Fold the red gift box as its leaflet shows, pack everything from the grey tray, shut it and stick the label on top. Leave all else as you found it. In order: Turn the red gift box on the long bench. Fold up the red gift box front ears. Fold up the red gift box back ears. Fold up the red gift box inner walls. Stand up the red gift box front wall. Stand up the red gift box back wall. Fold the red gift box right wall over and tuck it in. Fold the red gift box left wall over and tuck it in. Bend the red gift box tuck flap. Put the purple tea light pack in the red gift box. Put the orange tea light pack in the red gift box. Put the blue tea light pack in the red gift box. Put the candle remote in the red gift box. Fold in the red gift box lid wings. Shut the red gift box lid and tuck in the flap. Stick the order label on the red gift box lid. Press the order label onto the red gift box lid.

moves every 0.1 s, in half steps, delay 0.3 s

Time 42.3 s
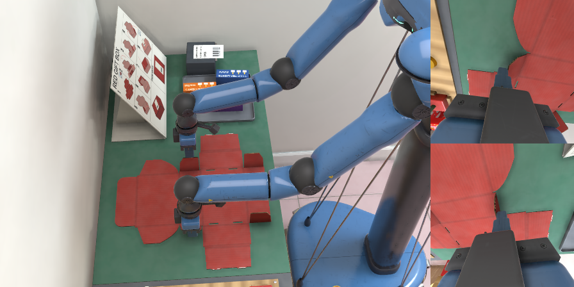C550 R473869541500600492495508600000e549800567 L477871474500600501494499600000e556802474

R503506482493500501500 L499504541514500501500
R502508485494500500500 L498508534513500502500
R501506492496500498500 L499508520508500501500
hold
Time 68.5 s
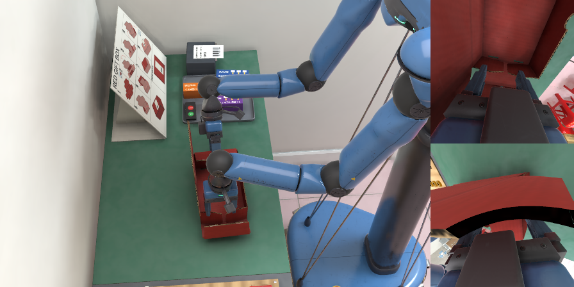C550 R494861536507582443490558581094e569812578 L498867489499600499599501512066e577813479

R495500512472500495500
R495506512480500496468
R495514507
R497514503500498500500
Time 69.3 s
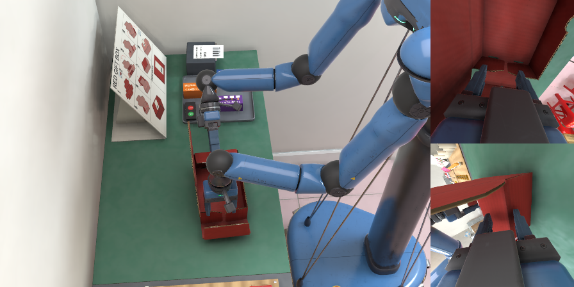C550 R494861540510562422492578562049e566811583 L498867489499600499599501512066e577813479

R492506499507504507500
R484512500517510522500
R479516500526514533500
R479514497529516536500
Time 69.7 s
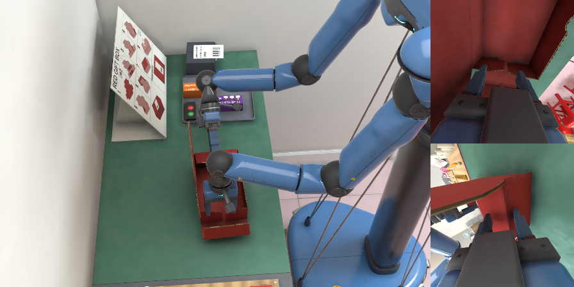C550 R493862540507565424491576564049e568812583 L498867489499600500599501512066e577813479

R478514493530516537500
R476516491530518540500
R476518491530518540500
R479520494530516537500
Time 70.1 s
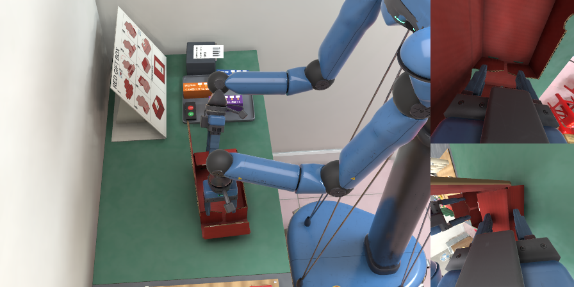C550 R490864540481578440481557580049e580816581 L498867489499600500599501511066e577813479

R482526495531514529496
R486530494531514520500
R490530495532512512485
R494532500531510505500
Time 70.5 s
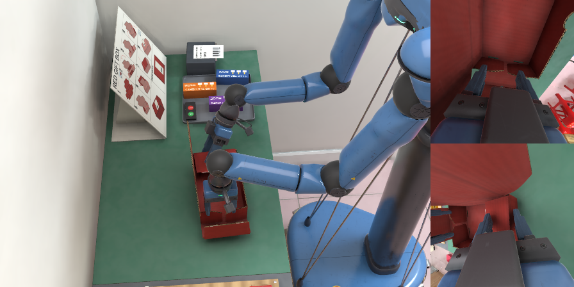C550 R486868539453580463479531593049e590818579 L498867489499600500599501511066e577813479

R494532502528508502490
R496532501524506503490
R495526507517506501466
R497528505
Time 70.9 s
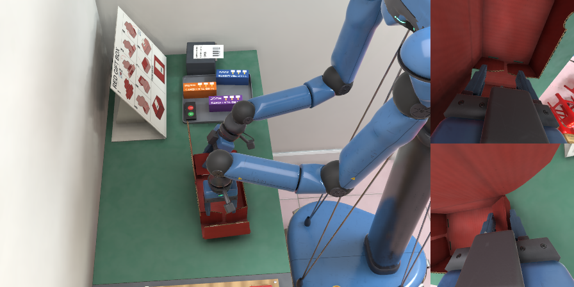C550 R485874539445582486485507599034e590818577 L498867489499600500599501511066e577813479

R497528505
R497528508
R497530508
R497530508
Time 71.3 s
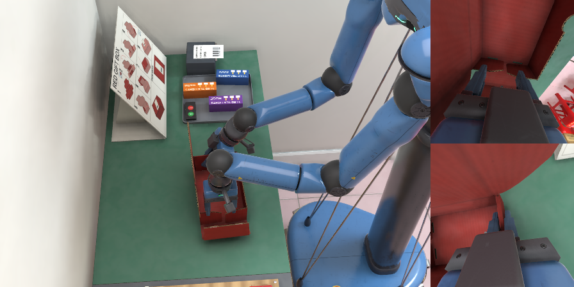C550 R484875541443582492488501599013e589818577 L498867489499600499599501512066e576813479

hold
hold
R497534503502500496507
R497542500
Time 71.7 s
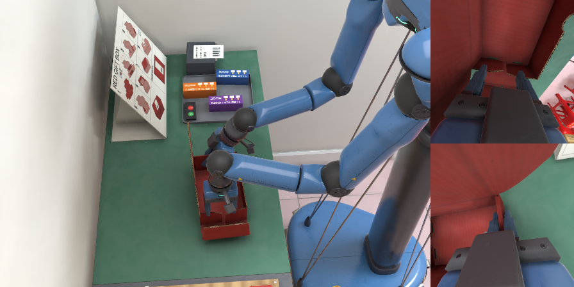C550 R484875541443582492488501599013e590818577 L498867489499600500599501512066e576813479

R497550500
R499558501
R496562501502500496507
R497550500
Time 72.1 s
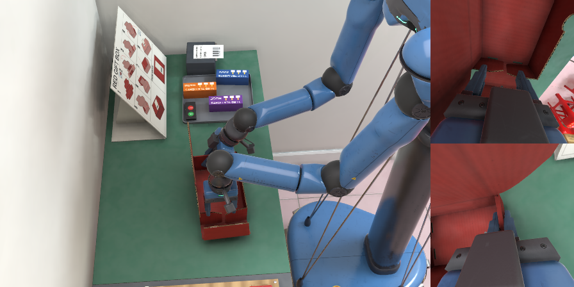C550 R484876541443582493488500599014e589818577 L498867489499600499599501512066e576813479

R496542501
R496538501
R496538501
hold
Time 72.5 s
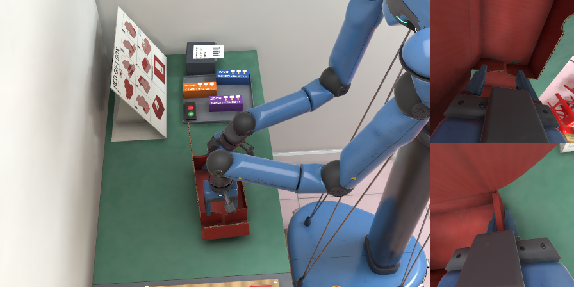C550 R484880541445583494488500599014e588817576 L498867489499600499599501511066e576813479

R496534501500500503490 L500518500502498496528
R496518501 L500500500502488496500
R496502501 L500480500504474496500
R494498500 L497460503507446499500
L500450503511418501500
R501512501 L504454496513406502500
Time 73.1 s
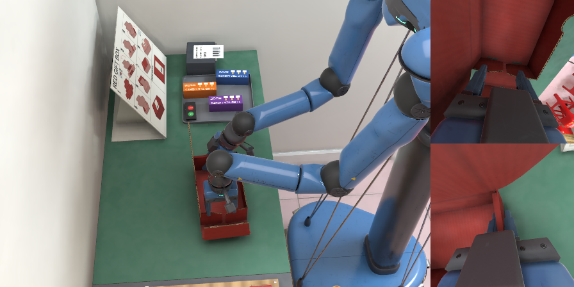C550 R485880541446584494488499599014e589818576 L498866489501600500598499518070e577813479

R503526503 L506462489511404501500
R503532503 L508474479513404499500
R503534503498500504517 L509486468513404499500
R504536504 L511494461511404501500
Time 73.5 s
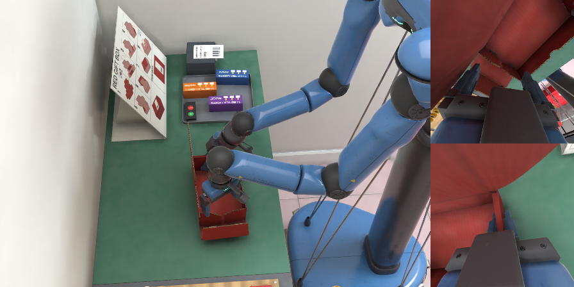C550 R483880541445583493487500599013e588818576 L498857489497600507576497564094e578814477

R504536504501502504500 L510502459510410499500
R504536507508502506500 L500538473508444491500
R502534511515500508500 L492572491504482483500
R502534514519500507500 L489588502502498485500
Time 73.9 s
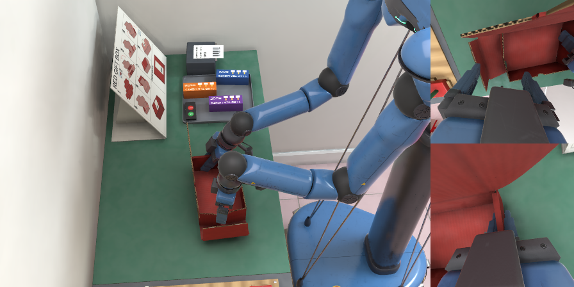C550 R483880541446584493487500599017e587817575 L502852481488599512505489599094e586816474

R502530514518502508500 L491586505501502489500
R503520503495502507500 L494568505500502494500
R503510492474502504470 L497548505
R502506496480502504500 L498526504
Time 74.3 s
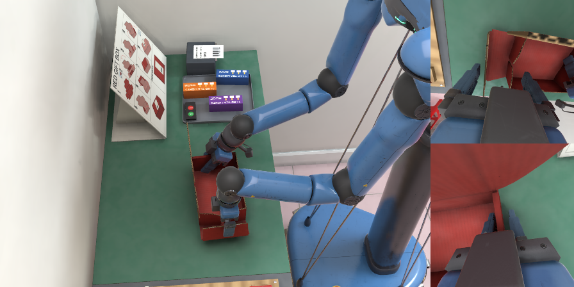C550 R483880542446584501487491599030e586817575 L502865479495599513487486598094e583815474

hold
L500500500500500500500
R504510502
hold
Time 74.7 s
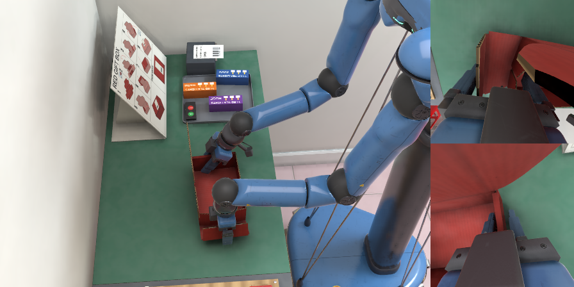C550 R484880541447584493487500599030e587818576 L501876480498599514488486598094e582815474

hold
hold
hold
hold
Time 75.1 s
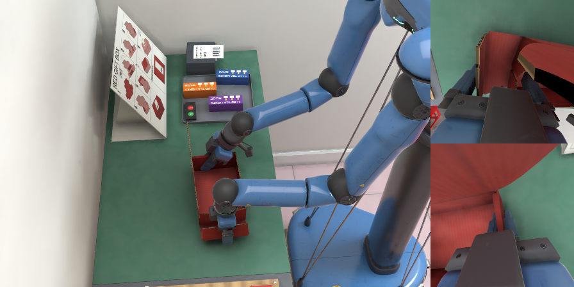C550 R483880541446584493487500599013e588818576 L501876480498599514488486598094e582815474

L500500500
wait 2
L499500508
L497498518
L497490521
L497480518
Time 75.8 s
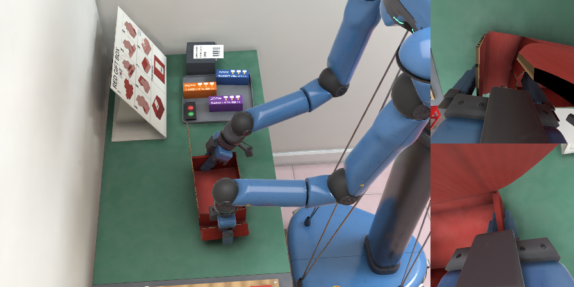C550 R483880541446584493487500599013e588818576 L501876481498599514488486598094e582815474

L499478520503500500500
L497476524506500500500
L495472531514500501500
L495470539524502503500
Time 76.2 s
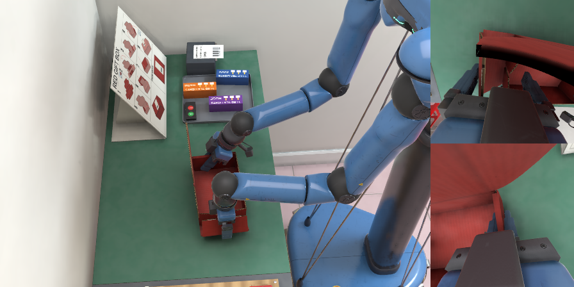C550 R483880541446584493487500599013e588818576 L500872485498599514488486598094e582815475

L493472541532500503500
L495474537535500504500
L495478528537500505500
L496482522537500505500
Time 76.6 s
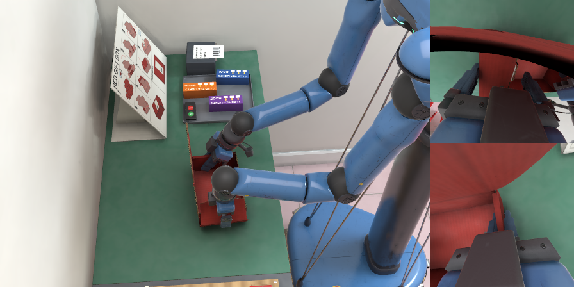C550 R484880541446584493487500599013e588818576 L500866492496596526489473596094e581815475

L498486510537500502500
L499488499535500504486
L499490493534500505500
L501492492534500505471
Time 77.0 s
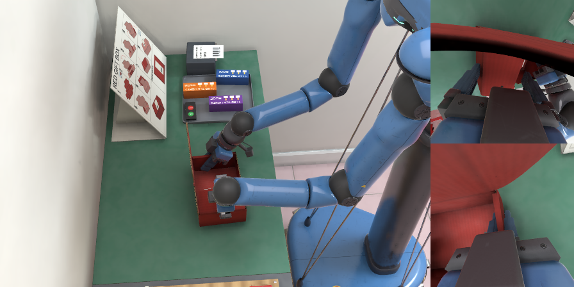C550 R484880541446584493488500599013e588818576 L499861497493584554490445583094e582815472

L501496489531500505500
L501502489527500503460
L501508492514500501473
L500510497
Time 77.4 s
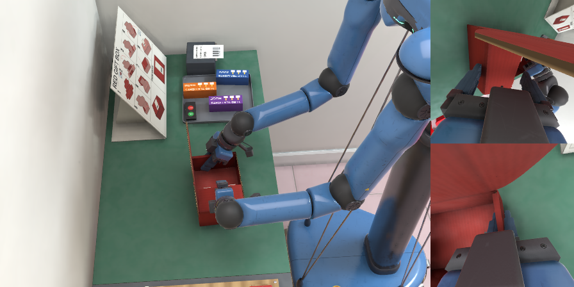C550 R484880541446584493487500599013e588818576 L499860495491569571492428569082e583815470

L500508506500502500500
L500504506
hold
hold
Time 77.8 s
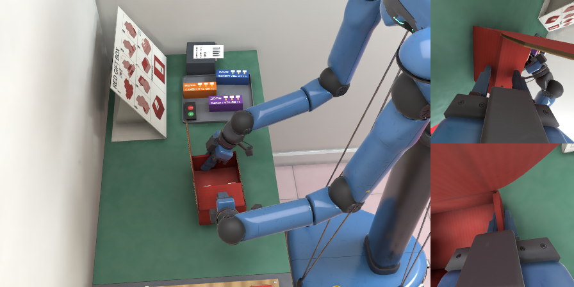C550 R484880541446584492487501599013e588818576 L500861492490563577492423563048e582815468

L491508502487494512500
L485514498470486524500
L483514499463484528500
L481512503461484529500
L479512503461484532500
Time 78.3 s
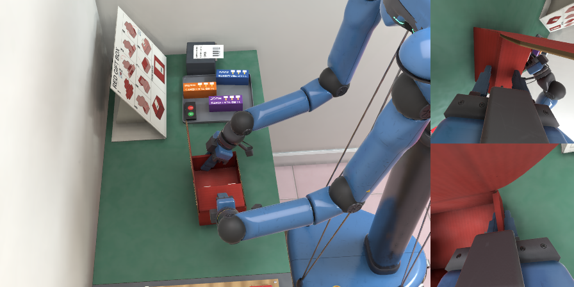C550 R484880541446584493487500599013e588818576 L499862492487566574494425566048e584815468

L477514501463482533500
L479518500463482530500
L482522500462484526496
L486526502464488516500
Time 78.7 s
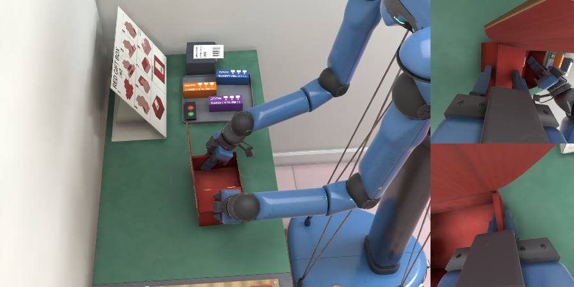C550 R484880541446584494488500599013e588818576 L495865492463579549499447584048e596818473

L490530504465490509485
L493530501467490502500
L497530500470490497490
L497532503476492494490
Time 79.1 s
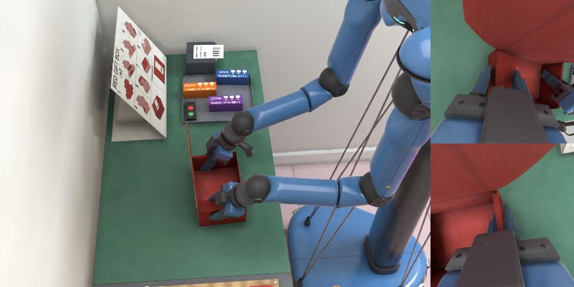C550 R484880541446584494488500599013e588818576 L491869492444580521497472596048e604819475

L497530497482494495466
L499526493490496498500
L501522489
L502520493
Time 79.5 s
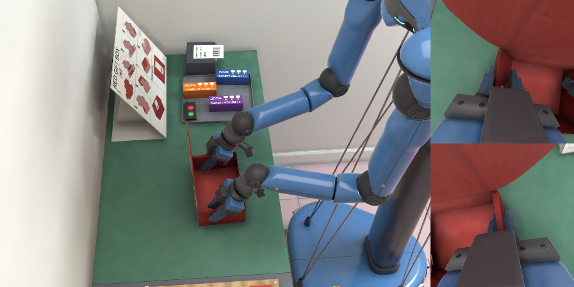C550 R484880541445584494488499599013e588818576 L491875491444582496489498599035e601819476

L501520499
L501520499
hold
hold
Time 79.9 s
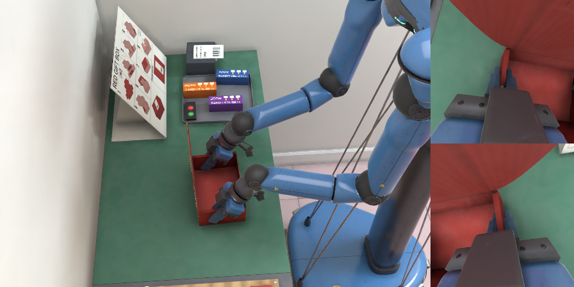C550 R484880542445584494488499599013e588817576 L491876489443582494488499599013e601819476

L500526500499500496507
L500532503
L500540503
L501550501
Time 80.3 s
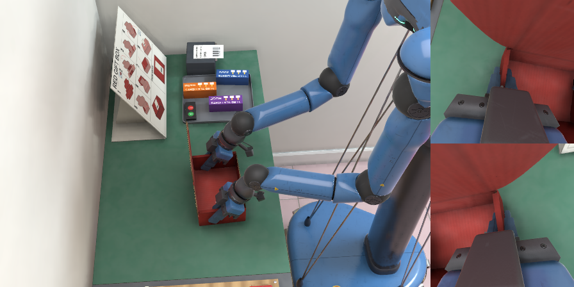C550 R484880542445584494488499599013e588817576 L491876488443582493488500599013e601819476

L500546503500500497507
L501546501
L499542501
hold
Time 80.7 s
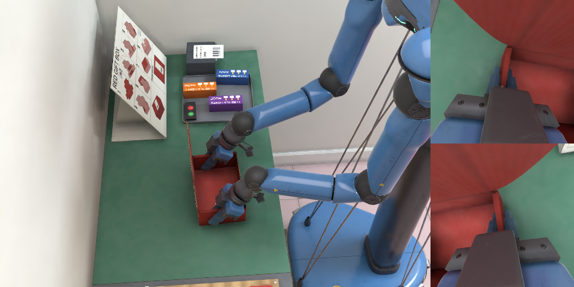C550 R484880542445584494488499599013e588817576 L491879488444583493488501599014e600818477

hold
hold
hold
R499510496497498503511 L497534500500498503490
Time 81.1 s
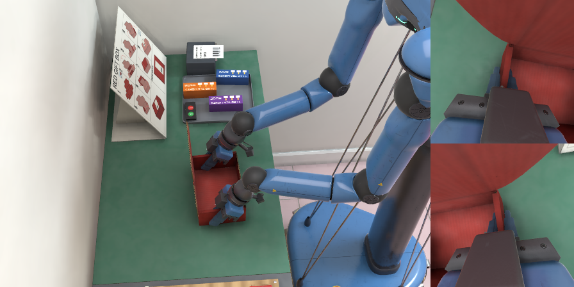C550 R484880542445584494488499599013e587817576 L491880489446584493488500599014e599818477

R500506497 L497516500
R500500497 L497500500
R500492497 L496496501
R504480499 L497498503500500506500
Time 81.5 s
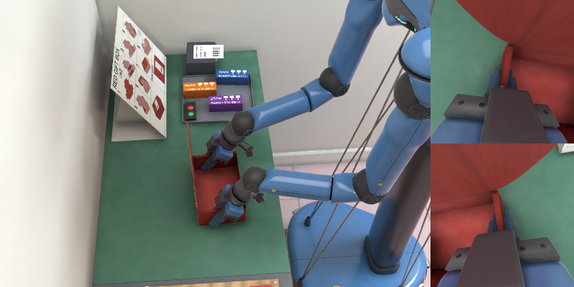C550 R484880542445584494488500599013e588818576 L491880489446584493488500599014e599819477

R524454503 L503512500
R545428506501498501500 L501526499
R551418503510490502500 L503532497500498503500
R543420500517478504532 L503534497500498506517
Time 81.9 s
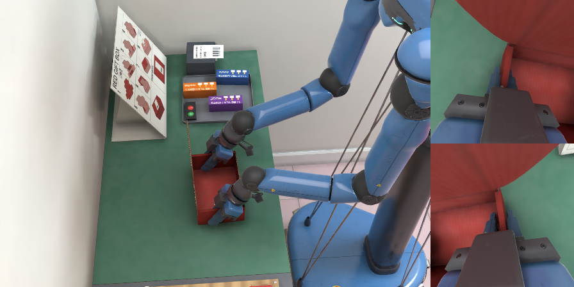C550 R484878541445583493488500599024e589818577 L490880489445583493488500599013e600819477

R526418490528462505500
R512414481538450507500 L504534496498498507500
R503410473541446507500 L505534490491498505500
R498408470541444507500 L505534488483498505500
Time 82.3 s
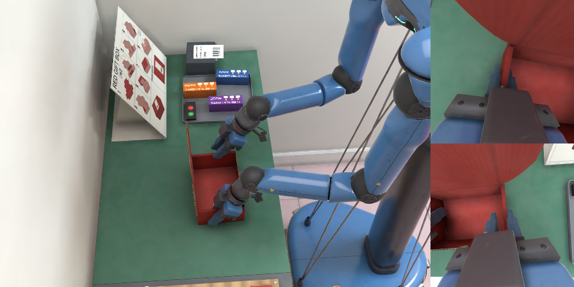C550 R495860542443582494479493598024e599819580 L490880489447584494489500599013e598818477

R496406469542444508500 L505532485478498506500
R495408467544444507500 L504530486481498506500
R485416468544444507500 L503520497501496507500
R471428467542444508500 L502508506522496510470
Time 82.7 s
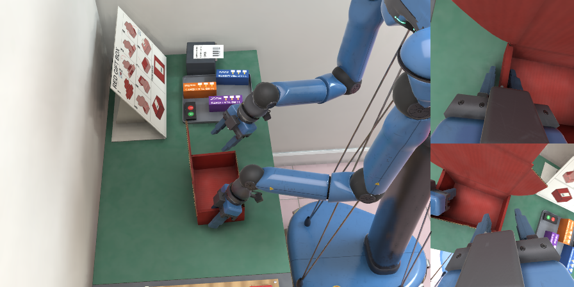C550 R497840537441580494445465576056e597819579 L490880488447584489489506599030e598818477

R450446467541444507500 L502506506519498510500
R431462468539448508500
R425472470531458508500
R428484473520472504500
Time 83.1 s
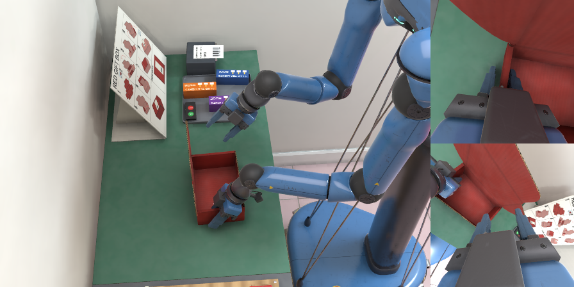C550 R493820529438578494424441525056e584816570 L490880489447584493488501599030e599819477

R439512482510486502500
R455536492
R476530497
hold
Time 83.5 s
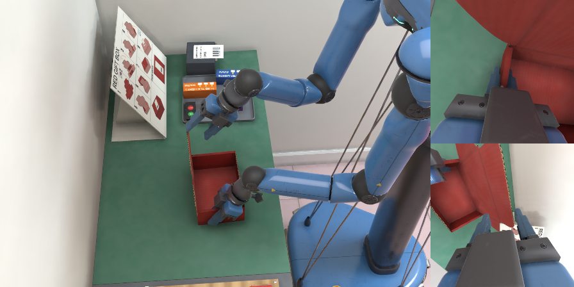C550 R479815523437577493423436493056e574812564 L490880489445583493488500599013e600819477

hold
hold
hold
hold
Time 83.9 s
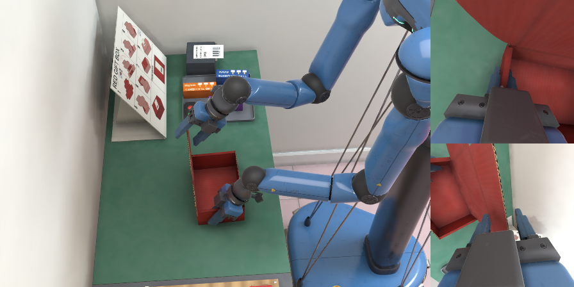C550 R473820522436577492424436490056e571811563 L490880489445583493488500599013e600818477

R500502500
R503502500
hold
R501500499
hold
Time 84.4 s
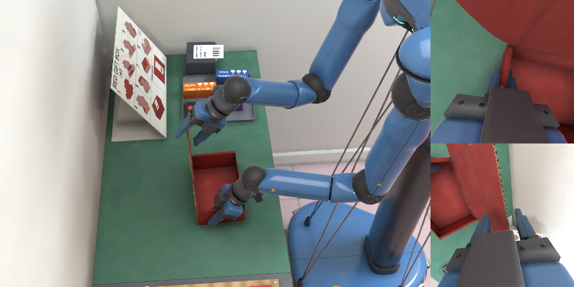C550 R473820522436577492424436491056e571811563 L490880489445583494488500599013e600818477

hold
R490512498500500500486
R485522498500500500474
R493520501500500503500
R507512502498500510468
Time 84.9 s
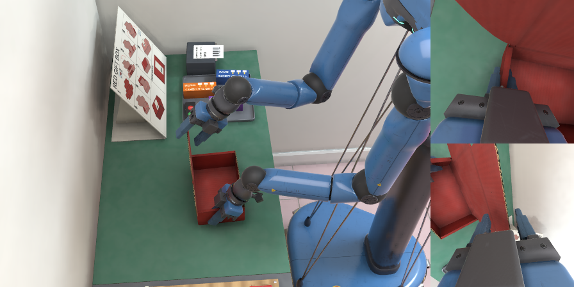C550 R474820522436577492424436491056e572811564 L490880489445583494488500599013e600818477

R515510502497500518500
R518516503497500524490
R517522501497500530490
R515522502496500535492
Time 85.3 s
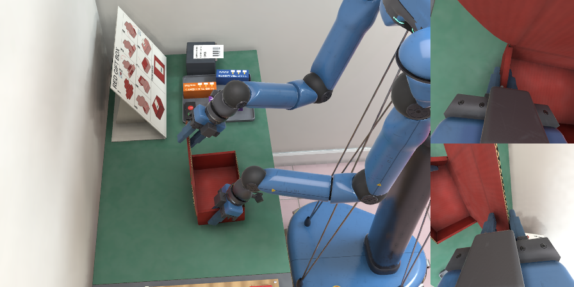C550 R473824522432573492427432492022e576813566 L490880489445583494489500599013e599818477

R513520502496500538494
R510518502496500541500
R505516503496500547500
R503518503496500549500
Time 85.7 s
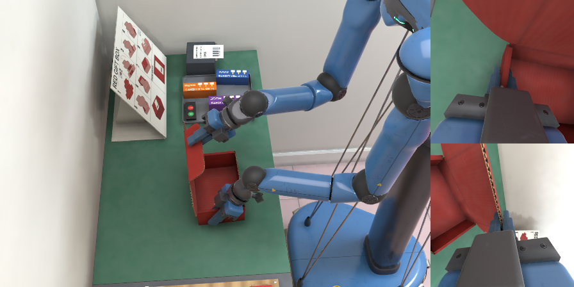C550 R477827522417555490445417494008e590818573 L490880489445583493488500599013e600819477

R501516501496500544500
R500512503495500537500
R499510501497500532500
R497510503498500531500
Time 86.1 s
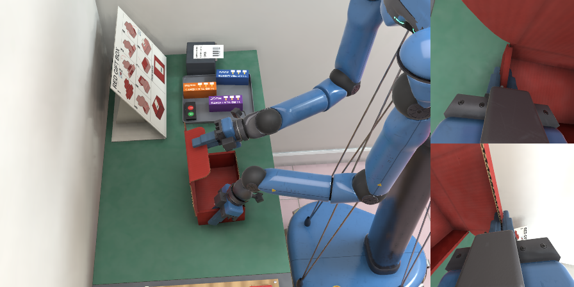C550 R479829523403523489477403497007e598819579 L490880489445583494488500599013e600818477

R497510503497500532500
R497508503497500532500
R497506503495500531523
R499504501496500522500
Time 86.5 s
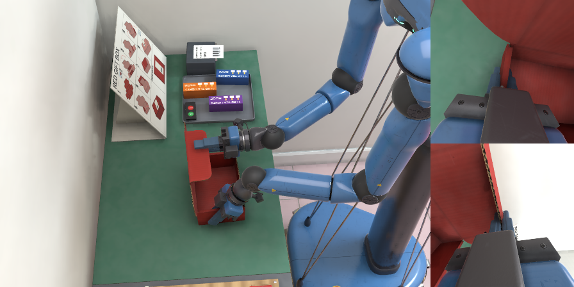C550 R479831523401497489503400500007e598819578 L490880489445583494488500599013e600818477

R499502501499500511500
R497498503502500490500
R498494504503500473500
R501490501504500465500
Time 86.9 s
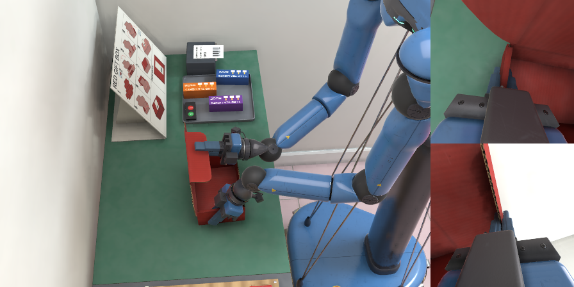C550 R479832522403479489521402503010e595818576 L490880489445583494488500599013e600819477

R501488499504500465500
R501488499503500468500
R501488499505500469500
R504486499505500466500
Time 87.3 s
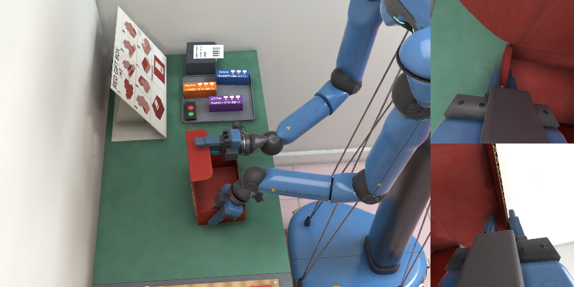C550 R479830523401497489503400500030e599819579 L490880489445583493488500599013e600818477

R508482501504500459500
R514478501506500455500
R530470500504498456500
R549462502505498461500
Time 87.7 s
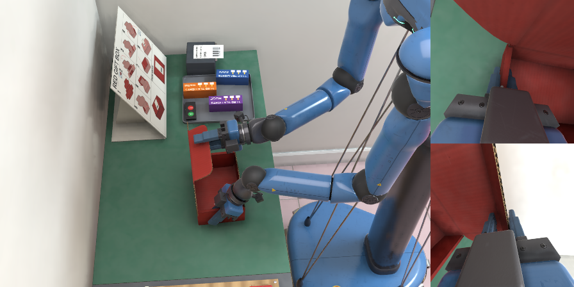C550 R480827523402519489481402498030e599819580 L490880489445583493488500599013e600819477

R542470503503498473500
R517488501502500487500
hold
hold
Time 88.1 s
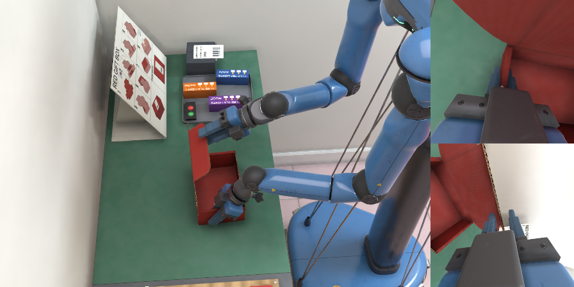C550 R487820524413549490452413494030e596819577 L490880489445583493488500599013e600818477

R519514542 L503506497500498503511
R539526586 L503500497
R548530605496506498500 L503492497
R549530604489516494534 L504482499
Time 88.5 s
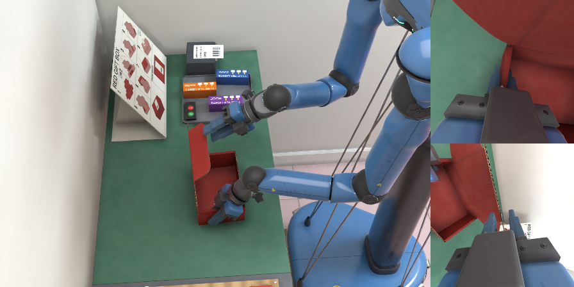C550 R489818524416553490447415493030e595818576 L490880489445583493488500599013e600819477

R545532602478532485500 L515466502
R538536600470546478500 L528454502
R525542598467552475500 L534450502
R512550599466554474500 L532450503497504500500
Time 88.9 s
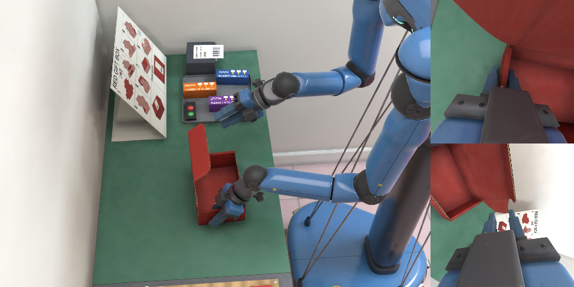C550 R500826547418556493443418503030e615818589 L491877489444583493487500599024e602819476

R504554601465554472500 L530452500483520499500
R500556602466554471500 L529454496467536502540
R500556602468554473500 L521454487456548504540
R501556601466554474500 L516458475449556503540
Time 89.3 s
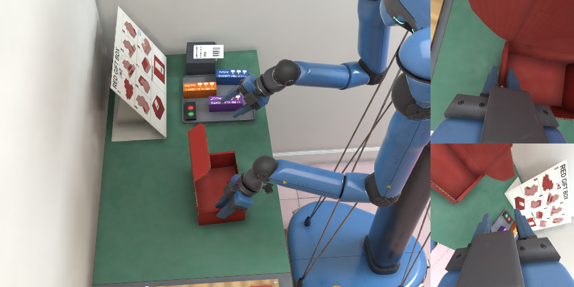C550 R505834566428569505438432540060e619817588 L498867489444582493489501599024e608819475

R501556601466554474500 L509460465448558501540
R500558599468554473500 L503460455449558503540
R497562591468552473500 L500462452447560504540
R495566576469550474500 L500462452447560504531
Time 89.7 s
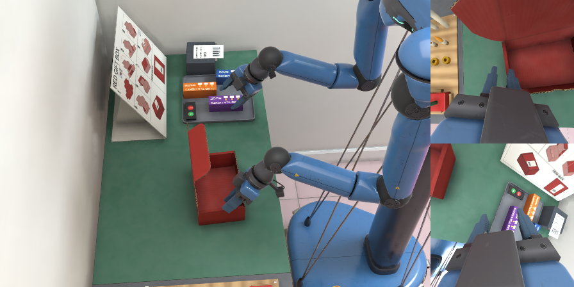C550 R505846589447584510451460578064e613818582 L503857487439578488522531592024e615819473

R496562547473542479500 L500464452447558504500
R495552518481530485500 L501464453449556503500
R498528504492516491500 L501470462457546503500
L500478470470534502500
